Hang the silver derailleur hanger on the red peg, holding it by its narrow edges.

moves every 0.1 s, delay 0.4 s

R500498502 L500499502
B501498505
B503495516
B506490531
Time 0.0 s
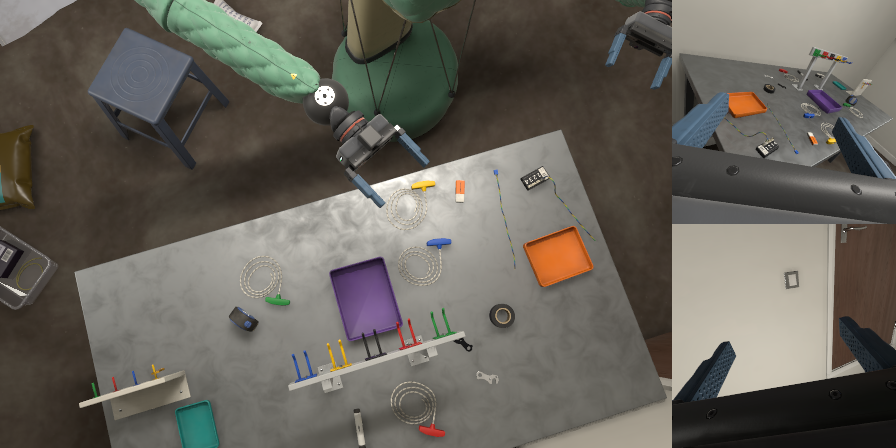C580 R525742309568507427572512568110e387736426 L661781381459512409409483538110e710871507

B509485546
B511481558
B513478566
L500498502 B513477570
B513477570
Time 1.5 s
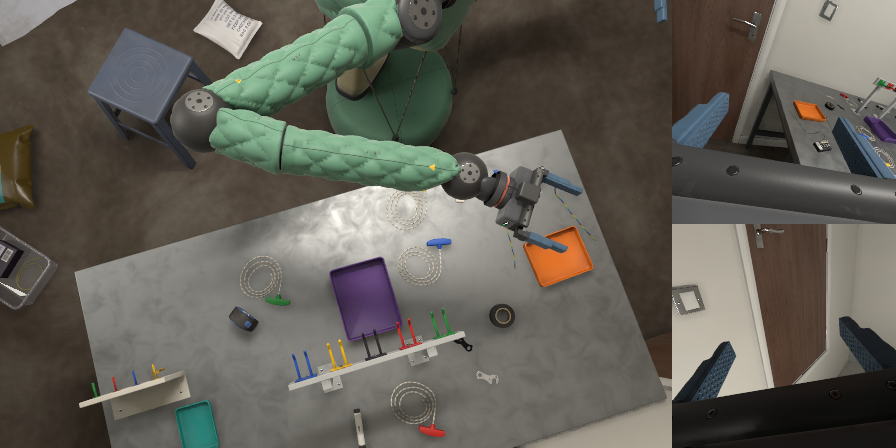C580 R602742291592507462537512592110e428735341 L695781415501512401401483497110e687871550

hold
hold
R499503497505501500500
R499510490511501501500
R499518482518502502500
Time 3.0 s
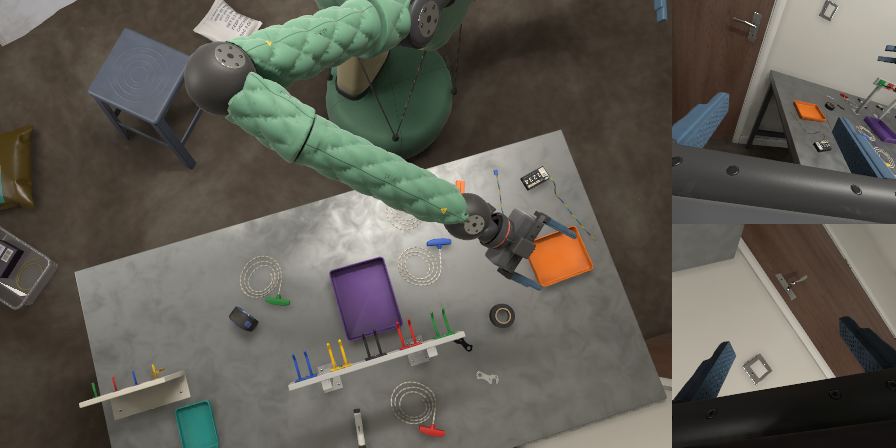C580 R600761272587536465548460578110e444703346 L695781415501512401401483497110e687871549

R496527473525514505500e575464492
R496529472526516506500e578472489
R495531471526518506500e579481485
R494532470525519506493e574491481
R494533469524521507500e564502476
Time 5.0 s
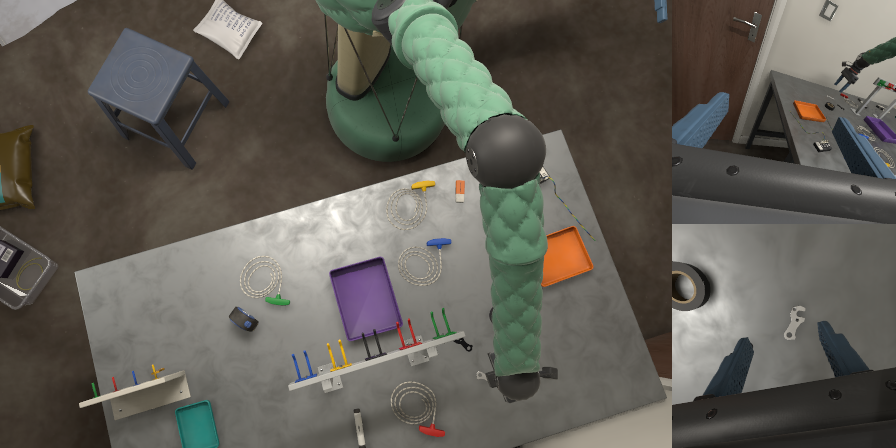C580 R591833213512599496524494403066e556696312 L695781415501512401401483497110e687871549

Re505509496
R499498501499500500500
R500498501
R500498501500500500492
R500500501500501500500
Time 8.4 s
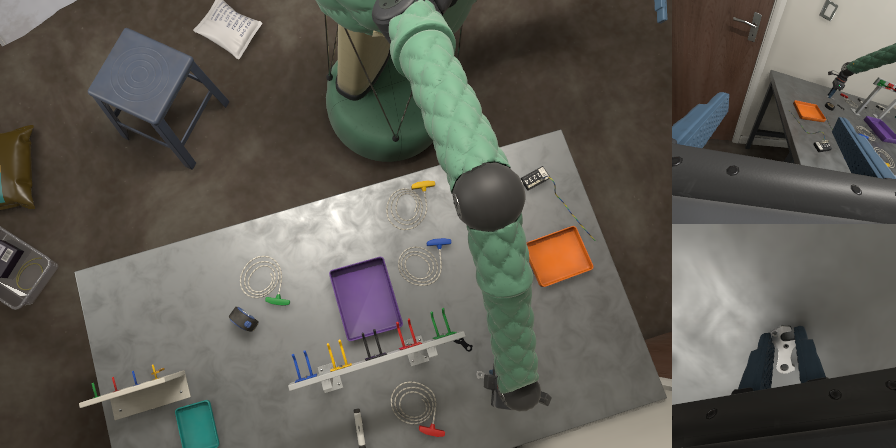C580 R593853208503600500488500401023e554716299 L695781415501512401401483497110e687871549

R498482540500502499500e472484508
R498484540500502499500e476485509
R498484539500502499500e487481512
R496484540500502499500
R495484540500502499500e490482514
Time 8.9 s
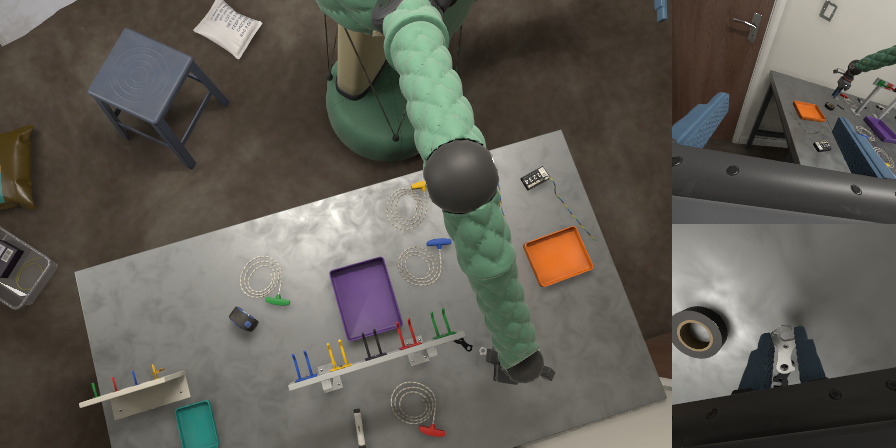C580 R593843225505600499485499401023e540703304 L695781415501512401401483497110e687871550

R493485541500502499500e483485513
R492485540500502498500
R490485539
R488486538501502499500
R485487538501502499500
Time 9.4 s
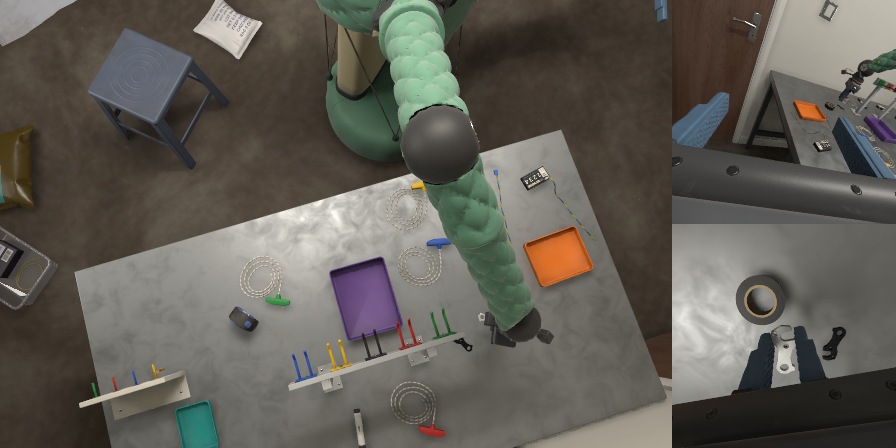C580 R591836246507600498481499402023e529691313 L695781415501512401401483497110e687871550

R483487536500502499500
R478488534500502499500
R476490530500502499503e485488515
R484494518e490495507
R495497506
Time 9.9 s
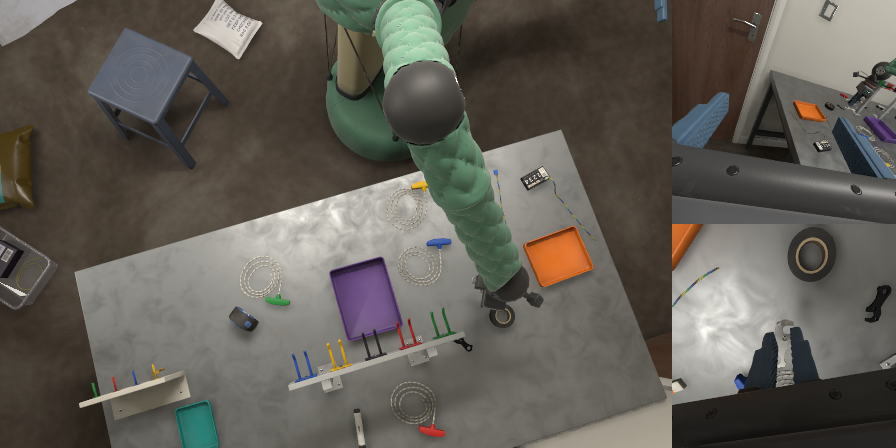C580 R584828268510599497478499403013e521676327 L695781415501512401401483497110e687871549

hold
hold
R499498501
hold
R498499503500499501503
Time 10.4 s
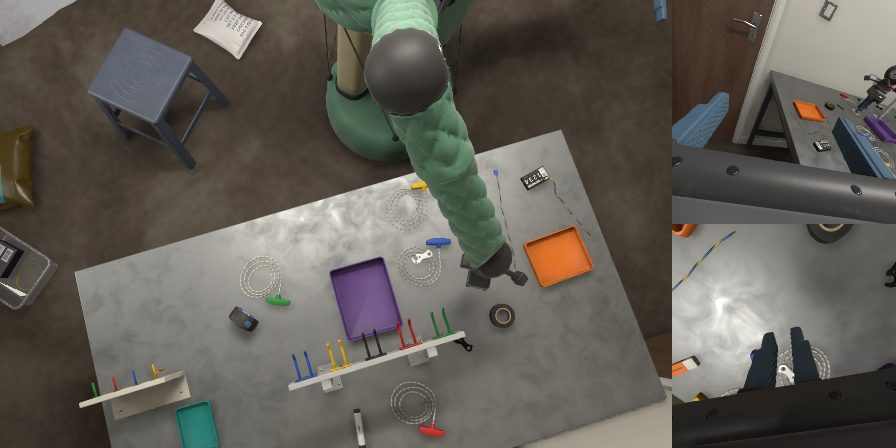C580 R578826276511599497476500403016e515672333 L695781415501512401401483497110e687871549

R494503505499496504500
R488507509498492508510e520500497
R480512514498488513500e519502496
R473515518498485517508e518505493
R469516519498483520500e519507490
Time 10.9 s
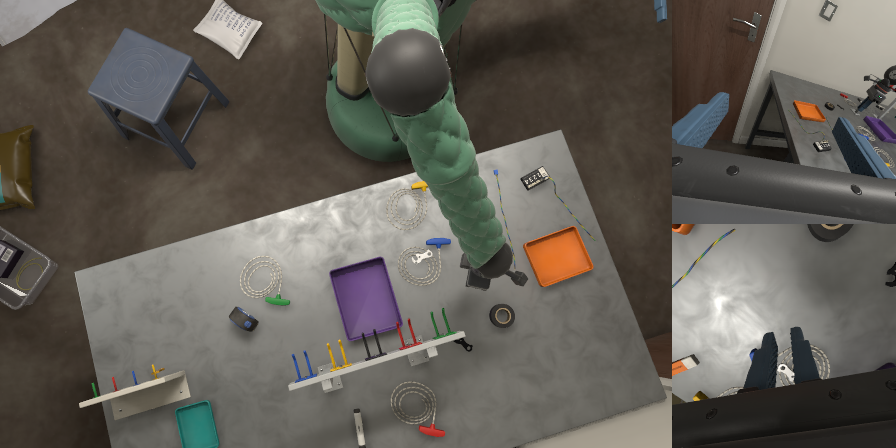C580 R577827276509600497477499403016e516672333 L695781415501512401401483497110e687871549

R469515517499482520500e521508488
R469517516501482520500e525512485
R473516512501485518500e518516482
R480512508501490514500e506518481 L500499501
R488507505501494508503e498515484
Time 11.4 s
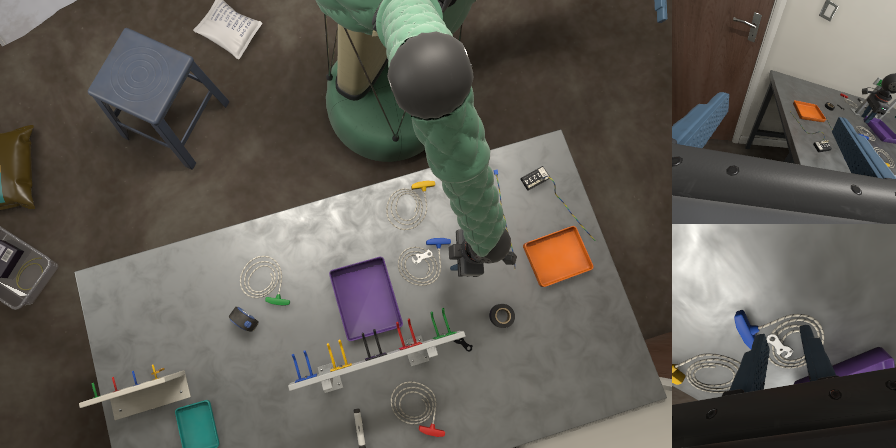C580 R563836285479597493508494400034e525673331 L695781415501512401401483497110e687871549

R494502503501497504500e499510489
R498499502
hold
hold
hold
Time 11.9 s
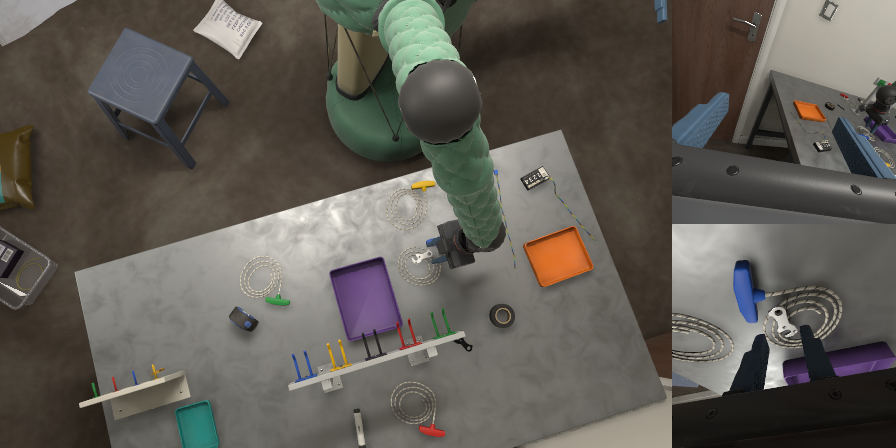C580 R554842288460591490526500403034e527678324 L695781414501512401401483497110e687871549

R499498501
hold
hold
hold
hold
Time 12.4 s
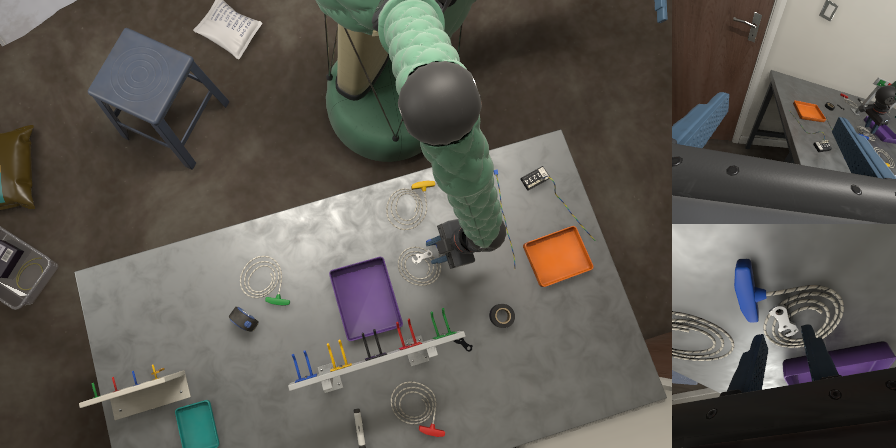C580 R554842288460591490526500403037e527679324 L695781415501512401401483497110e687871549

hold
R499497502
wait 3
R498500501499500501496e500506494
R495503500499500502491e496510490
R492508499499500503500e493516484
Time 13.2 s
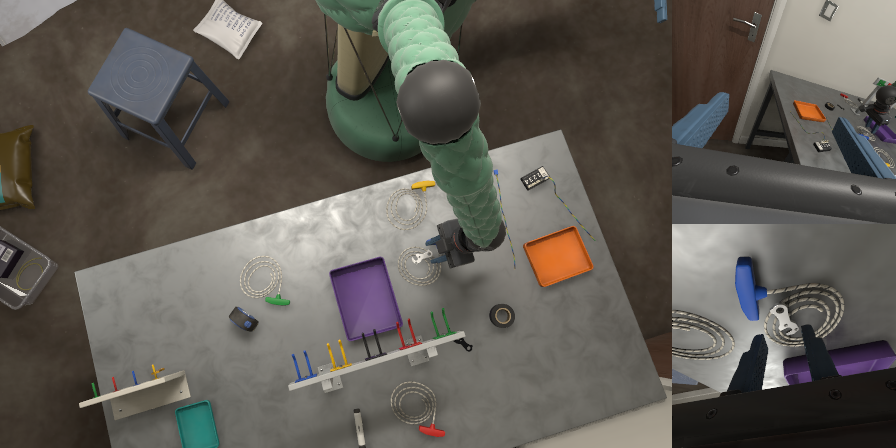C580 R554842289460591490526500403037e527678325 L695781415501512401401483497110e687871549

R490511498498499505494e492521480
R491513498498499505500e490524478
R493513499498500504500e489525479
R495510500499500503500e489523482
R497507501e491519486
R499503501e491515489
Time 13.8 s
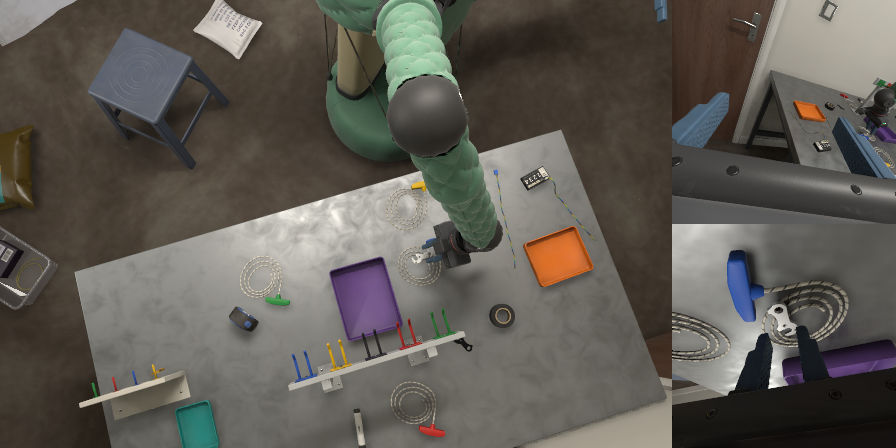C580 R550846288455588487526500404027e521686318 L695781415501512401401483497110e687871549

R500501501e490514490
Re494510493
hold
hold
R500498501500500500482
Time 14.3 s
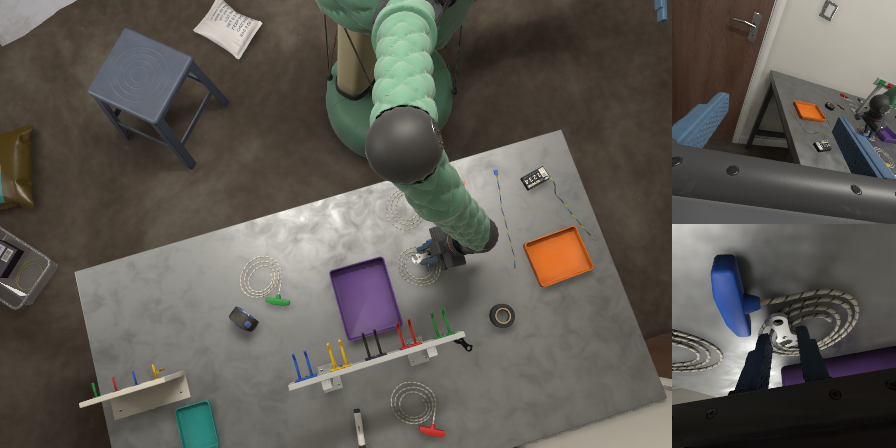C580 R549851287452587487526500404027e514693312 L695781415501512401401483497110e687871549

hold
hold
hold
hold
R499498501499500500495
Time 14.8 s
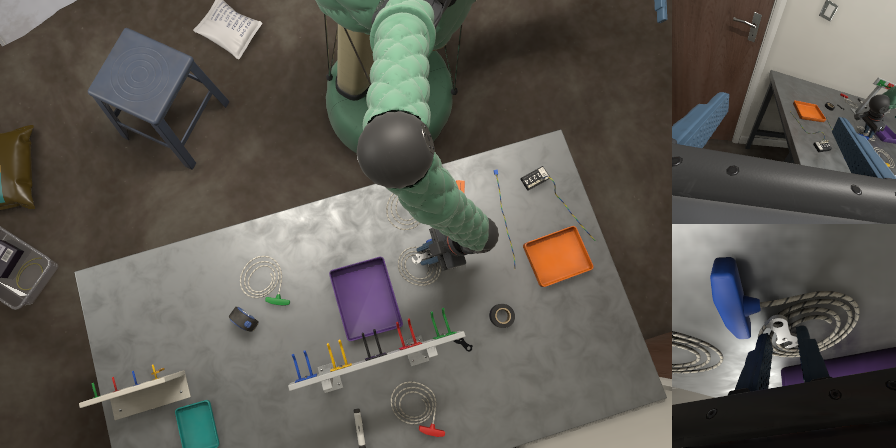C580 R549851287452587487526500404023e513694312 L695781415501512401401483497110e687871549

hold
hold
hold
R500496501
R498492501501500499500
R494483499501500497500
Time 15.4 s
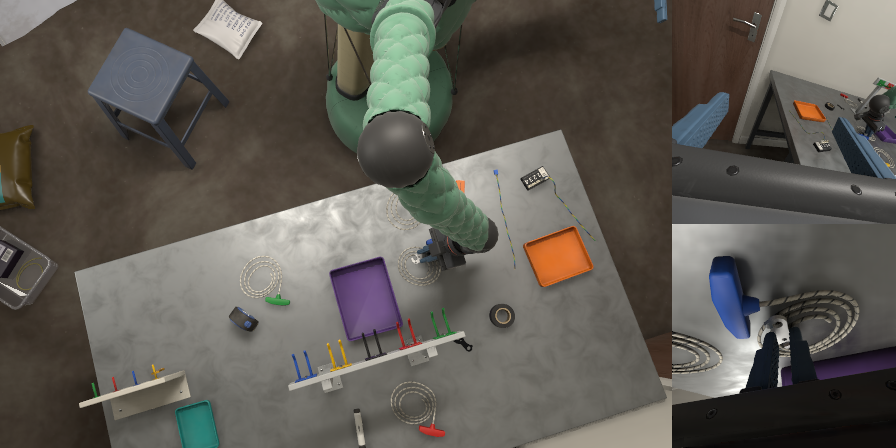C580 R549851287452587486526499404013e513694312 L695781415501512401401483497110e687871549

R488475497501500494500
R481471495502500492500
R475472493502500492500
R469475491502500492500
R465477489501501493500
R459479487497504494500
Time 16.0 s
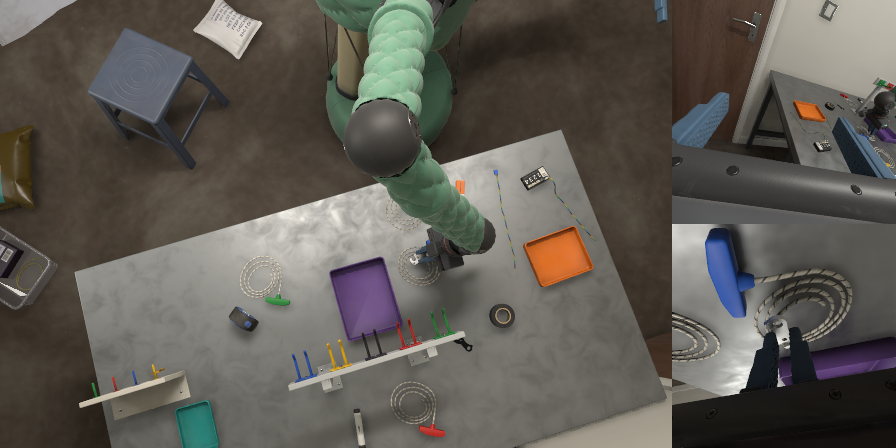C580 R546845286456589487526499404013e505689317 L695781414501512401401483497110e687871549

R454481486493508494500
R450483486489512493500
R448485486487514492500
R447487485487514491500
R447489485487514491500
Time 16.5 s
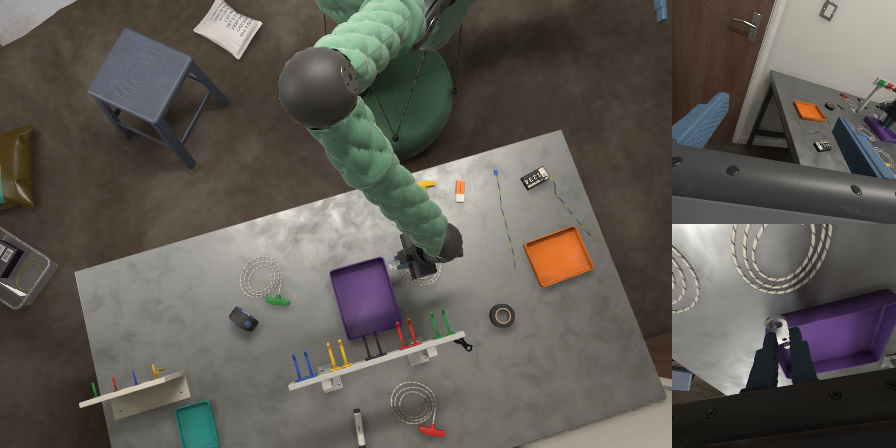C580 R526832279470595488522495403013e479680338 L695781415501512401401483497110e687871549

R445491485487514491500
R446491486488514490500
R446491486489514489500
R447493487489514488500
R446494486489514487500e473510520
